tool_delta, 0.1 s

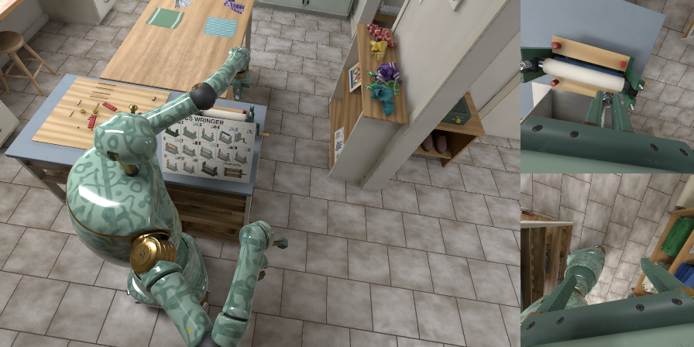R 55 946 273, 1 100 0, 37 0 -93, 110. L -24 966 1054, -1 100 0, 99 1 -10, 15. Base. Camera 1219, 7 84 54, 100 -9 0

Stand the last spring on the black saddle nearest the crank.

R500500500 L490554509498500502485 B500500500
